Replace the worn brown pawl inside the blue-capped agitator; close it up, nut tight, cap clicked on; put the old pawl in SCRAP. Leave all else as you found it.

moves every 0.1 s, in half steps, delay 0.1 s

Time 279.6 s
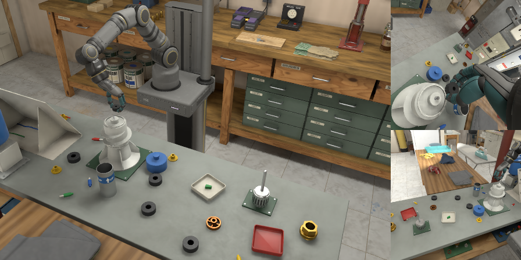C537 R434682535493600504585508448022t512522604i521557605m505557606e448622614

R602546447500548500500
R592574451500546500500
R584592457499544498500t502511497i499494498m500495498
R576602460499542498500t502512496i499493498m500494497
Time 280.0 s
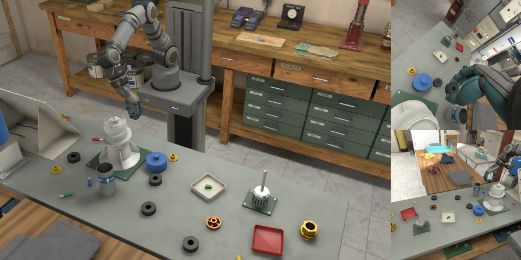C537 R451690527494600507568509427022t512522604i521557606m505557606e454621613

R574608463500542500500t502513496
R569610463498540501500m500494498
R569612463498540501500
R567612464498540501500
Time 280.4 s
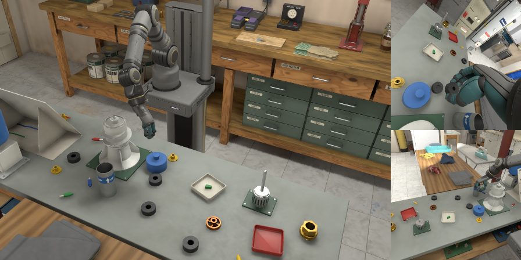C537 R464707520496600508549509413022t513522604i521557605m505557605e457624606

R568612465500540500500
R570612465500540500500
R568612465500538500500
R565610464498538501500
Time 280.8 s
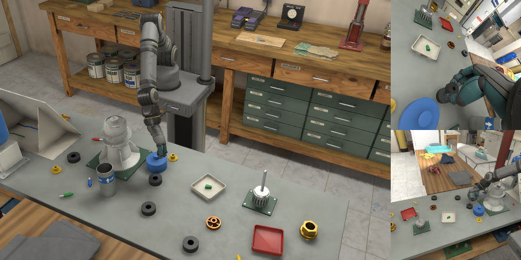C537 R476726514498600509528509404022t513522604i521557605m505557605e466631596

R551600472498530501500
R535588481499522503500
R518570491
R507556495t501510498i498494499m500495499
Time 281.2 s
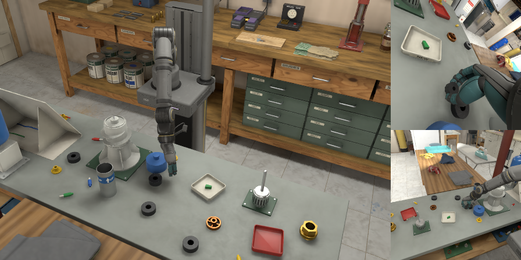C537 R484742510499600509512509401022t513522604i521557605m505557605e476640588

R500534500t501508498i499495499m500496499
R498518501
hold
hold
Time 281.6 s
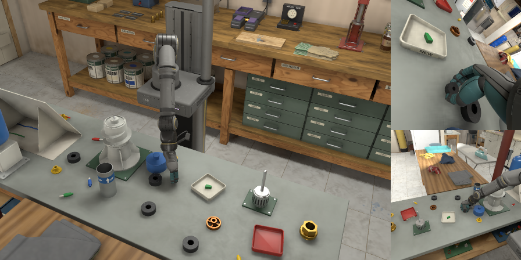C537 R485748509499600509510509401022t513522604i521557605m505557605e476643586

hold
R498498501499502498500t501504499i499498499m500498499
Rt500501500i499500500m500500501
Rt500499500i500501500m500501500
R498494501500498500500t500499500i500502500m500502500
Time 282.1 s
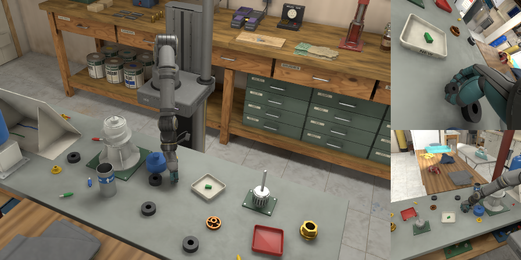C537 R485748509500600508510508401024t513521604i520558605m505557606e476643586

R496472502t500498500i500502500m500502500
R493444503499494503500t500497500i500503500m500503500
R478412515497484508500t500494500i500505500m500506500
R462390529495472513500t500495500
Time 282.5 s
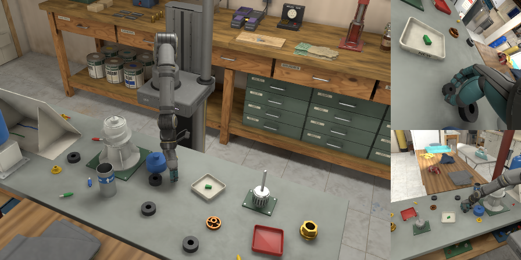C537 R484743510499600508512508401029t513518604i520561605m505560606e475638589

R447378539494462518500
R440374544491456521500
R439374547491454521500
R437374547489452520500
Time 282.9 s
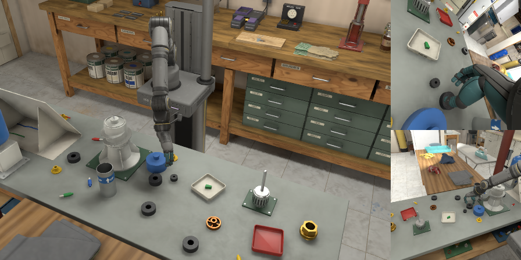C537 R476723515488599502531506405037t513514604i520564605m505565606e467625602

R434378551487452521500e461444598
R429382553484450519500e474452599
R422390558483450518500
R414398564483448518500
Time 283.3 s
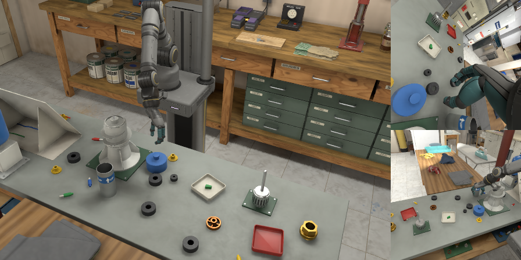C537 R465703523477597489555504417038t513514604i520564605m505565606e461617619

R403414570481446517500
R395430576478446515500
R388454581477446512500
R385474582478448509500
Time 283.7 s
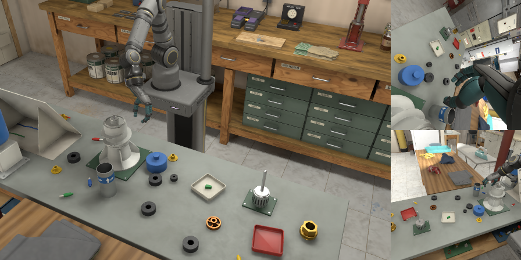C537 R449689535474592472577502437038t513514604i520564605m505565606e464613631

R392488575480456508500
R409496562483464505500
R441498540488478503500
R469500519
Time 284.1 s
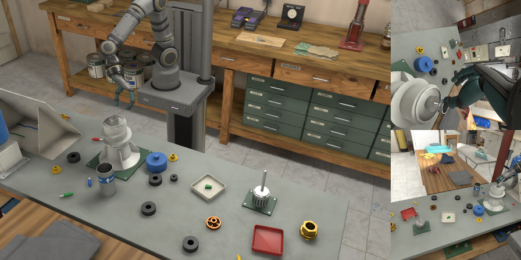C537 R433686546479587455591500458038t513514604i520564605m505565606e461613632

R490500506500496500500
R496500502
hold
hold
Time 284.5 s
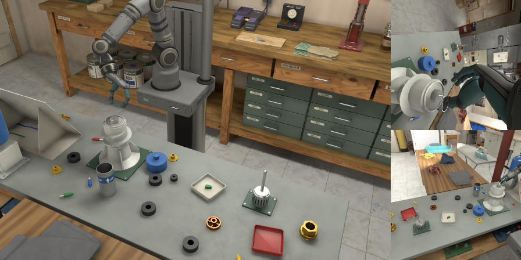C537 R430687547481587454592500461038t513514604i520564605m505565606e460613632

Rt500499500i499501500m500499499
Rt500494501i498507501m499490495
Rt500485501i496516501m499480483
Rt500479500i495521499m499475468
Rt500481498i494517497m500482465
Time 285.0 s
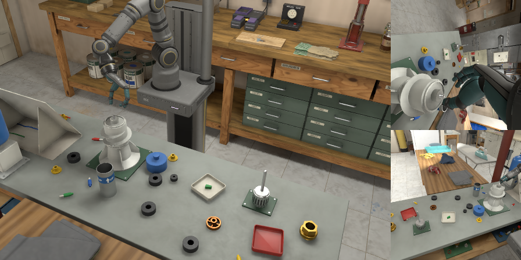C537 R430687547481587454592500460045t512505605i518576607m505549595e460613632

Rm501492478
Rm501499489
Rm501500495
hold
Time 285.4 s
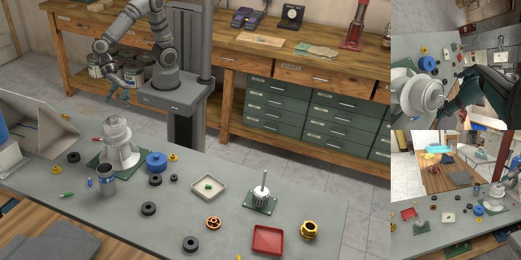C537 R430687547481587454592500460059t512490603i513587605m505537565e460613632

hold
R496510495t500504501i500499500m500500499
R494518490t500511501i500493501
R492526486t500515501i500488501
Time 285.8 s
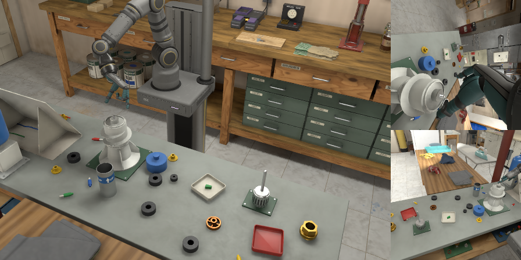C537 R430688547480587454592500460053t513494604i513583606m506537562e459614632

R493528483t500513500
R493528483t500511500i500495499
R494528485t500505500i500495499
R494526485t500502500i500497500
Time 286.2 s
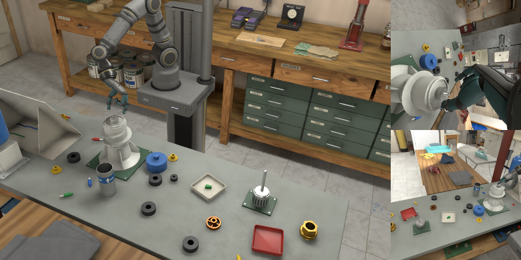C537 R429692544481587454592500460034t513508605i513573606m505537562e455615629

R493524488t500505500
R493520488t500501500
R494518490t500503500i500498500
R495518489i500498499
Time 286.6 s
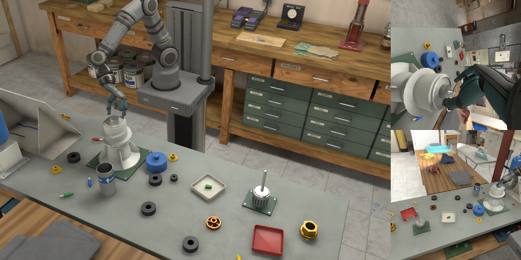C537 R428696542481587454592500460030t513511605i513571606m505537562e452616627

R496518491
R496518491t500499500i500501500
R494516492t500506500i500495500m500500499
R495512493t500501500i500497500m499500500
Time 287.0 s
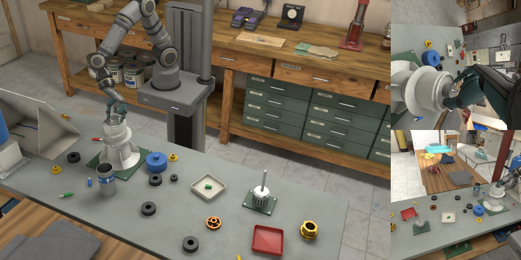C537 R427699541481587454592500460028t513512605i513569605m505537562e450617625

Rt500504500i500495500
Rt500498500i500501500m500500501
Ri500501500
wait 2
Rt500505500i500495500
hold
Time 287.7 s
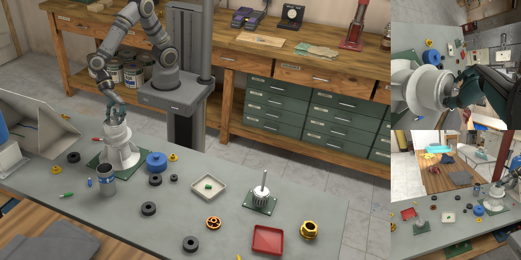C537 R427700540481587454592500460026t512513605i513566605m505537563e449618625

Rt500505500i500495500
Rt500505500i500495500
Rt500505500i500495500
Rt500505500i500495500
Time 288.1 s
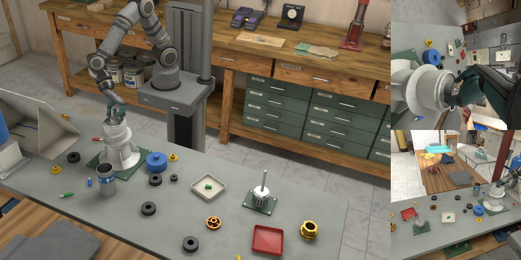C537 R427700540481587454592500460018t513518605i513560605m505537563e449618625

Rt500503499i500497499m500500499
Rt501506498i501493498m500500498
Rt501511497i501489497m500500497
hold
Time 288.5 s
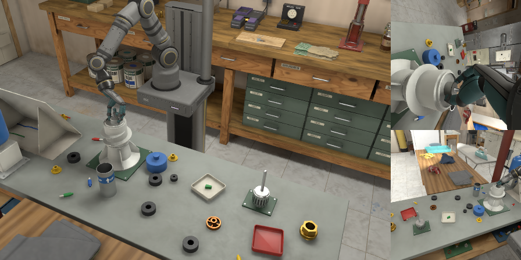C537 R427700540481587454592500460015t513520604i513558605m505537560e449618625

Rt501511498m500500497
Rt501511498i502489498
Rm500500497
Rt501512497
Ri501489497m500500497
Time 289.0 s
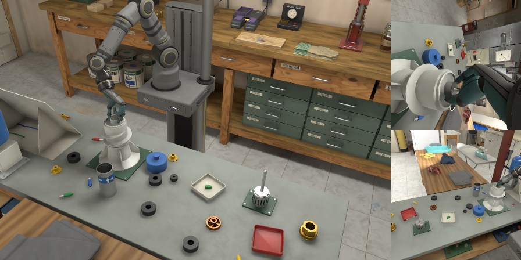C537 R427700540481587454592500460015t513520604i513558605m505537557e449618625

hold
R500494500m500500498
R500476500m500500498
R500450500
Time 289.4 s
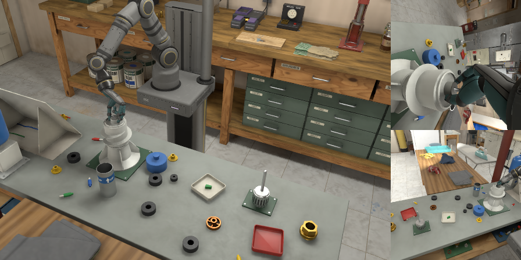C537 R427699540481587454592500460015t513520604i512558605m505537554e449618625

R501424502
R501402502
R499382503
R500366500
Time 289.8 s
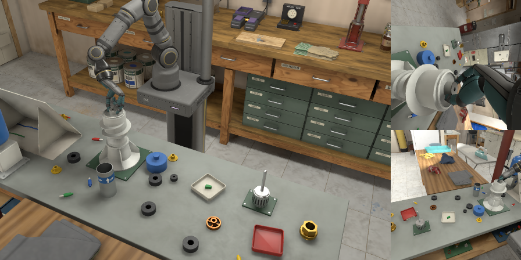C537 R427685540480587454592500460014t513520604i512558605m505537553e455615628

R511360500500496500500
R528364499500492500500
R561396501500484500500
R591438501500476500500
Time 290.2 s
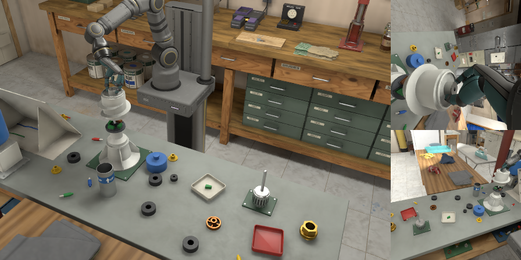C537 R431663540482587453593500464014t513521604i512558605m505537553e460613632

R613494501500470500500
R619540501500466500500
R617572501500466500500
R613586501500468500500
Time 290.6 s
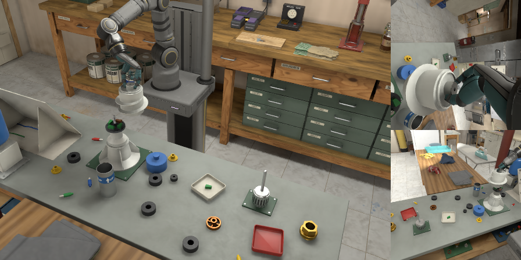C537 R451666540490586451598500481014t513521604i512558605m505537553e466613633

R609594503500470500500t499511497m500501499
R607596501499470498500
R605598502499470498500
R605598502500470500500
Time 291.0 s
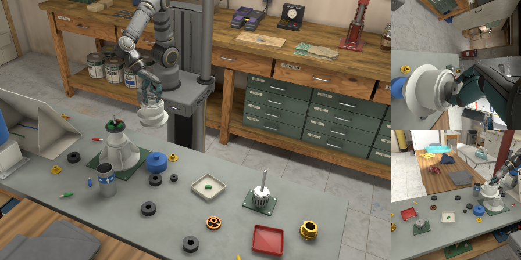C537 R469682540499586449600500498015t512520604i512558605m505538553e466613631

R605598502500470500500
R605596502500470500500
R605596502500470500500
R605596502500470500500
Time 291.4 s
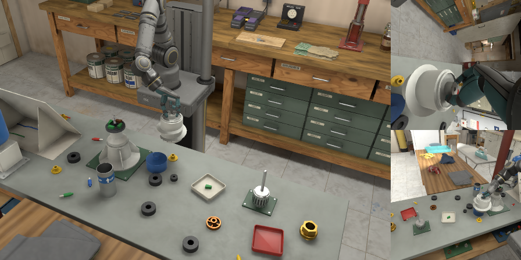C537 R487698540508586450599500516015t512520604i512558605m505538553e461615623

R604596500500470500500
R600594500500472500500
R578586500500478500500
R550578501500486500500
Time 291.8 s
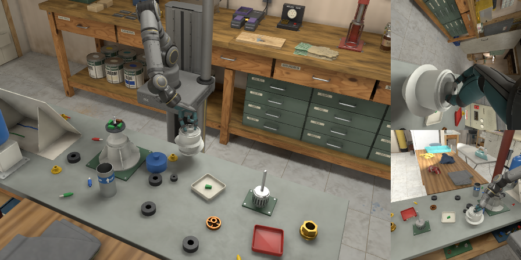C537 R504714540515587452595500531015t512520604i512558605m505538553e457622610

R523568503
R508556503
R501534502t502511497i502489497
R498516501
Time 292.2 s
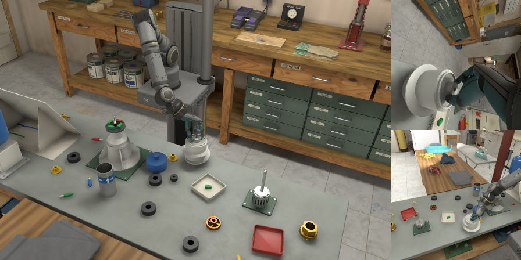C537 R507725541517587453594500534015t512520604i513558605m505538553e454627603

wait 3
Rt500506499i501495499
R500498500500502500500t500501500i500500501
R500498500500500500500t500499500i500501500
R498494501t500498500i500501500
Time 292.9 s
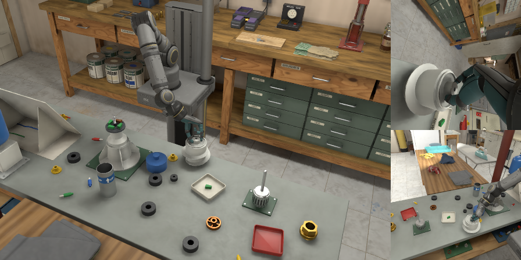C537 R507725541517587453594500534017t513519604i513559606m505538553e453628602

R496472500t500498500i500502500
R486448502500502500500t500497500i500503500
R451436507500514500500t500495500i500506500m500499504
R413436514500526500500t500495500m500498506
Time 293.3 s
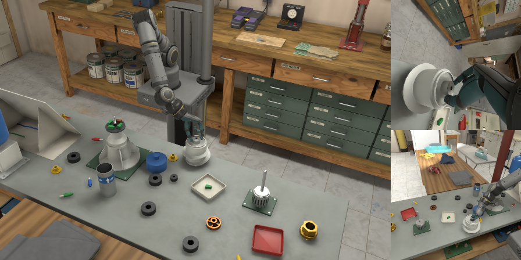C537 R506720541516587453594500533021t513517604i513561605m505538553e455624607

R385442519499536498500i500504500m500498506
R373446522499540498500m500500505
R368450522500542500500m500501504
R367452523502542499500
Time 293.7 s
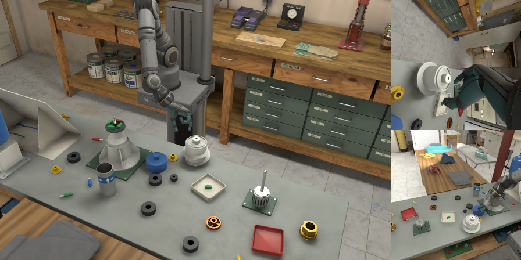C537 R488710544507586450599500514026t513512604i513566605m505536560e457616621

R366452521502542499500
R366452521500542500500m500500501
R366452521500542500500
R366452521500542500500
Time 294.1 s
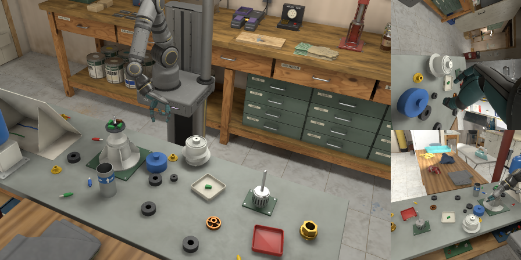C537 R465702547495586450599500490027t513512604i513566605m505537562e462613630

R366452521500542500500
R369452519501542502500
R384456518501536502500
R404464514501530502500
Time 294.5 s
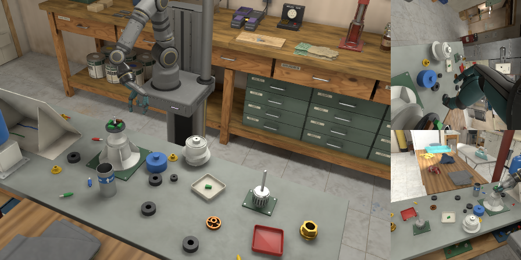C537 R443695551483586452594500466027t513512604i513566605m505537562e464613634

R437478509500520500500
hold
hold
hold
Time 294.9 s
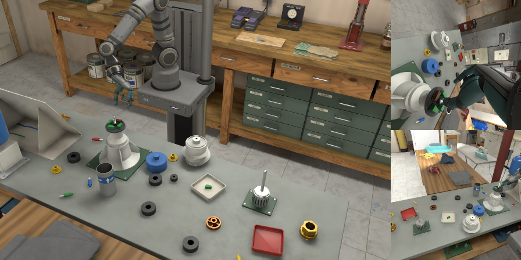C537 R433691552478586455590500456027t513512604i513566605m505537562e464613635

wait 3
R492522486t500501500i500499500
R487546475t500505500i500495500m500500499
R483560468500502500500t500502500i500498500m499500500
R483558470t500503500i500497500m499500500
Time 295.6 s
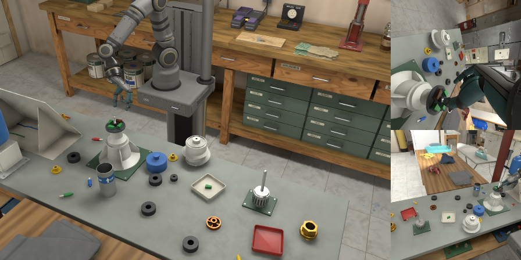C537 R432695550478587455590500456023t513514604i513564605m505537562e458614632

R487548473t500507499i500493499m500500499
R489538479t500501500i500498500m501500500
R492524486i500501500
R495512493m500500501
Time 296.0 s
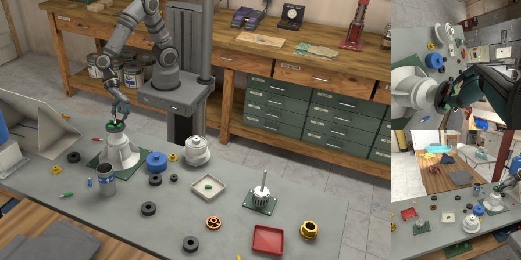C537 R430703546478586455590500455018t513518604i513560605m505537561e452616628

hold
hold
hold
Rt500505500i500495500
hold
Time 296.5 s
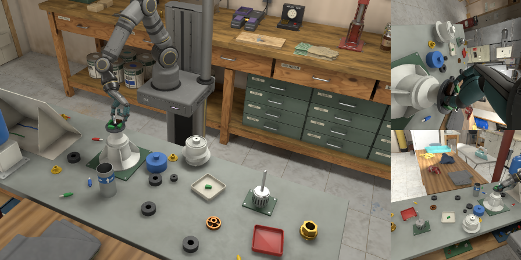C537 R430704545478586455589500455021t512516604i513562605m505537562e452616627

Ri500495500
Rt500504500i500495500
Rt500503500i500495500
Rt500503500i500495500
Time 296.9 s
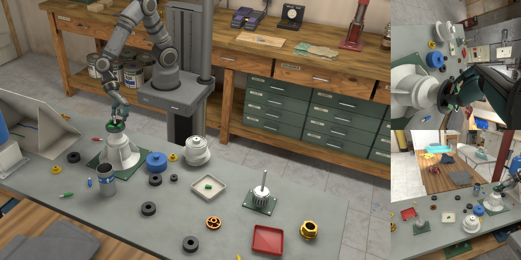C537 R430704545478586455589500455013t513521604i513556606m505537562e452616627

Rt500501500i500497499
Rt501506499i501494498m500500499
Rt501510497i501490497m500500497
Rt501511497
